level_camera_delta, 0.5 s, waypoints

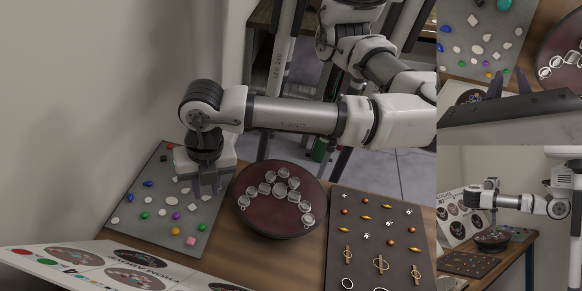R -21 492 356, 0 100 0, 98 0 20, 28. Camera 590, 1 71 71, 100 -1 0

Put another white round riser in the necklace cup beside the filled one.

R390530530500502501500
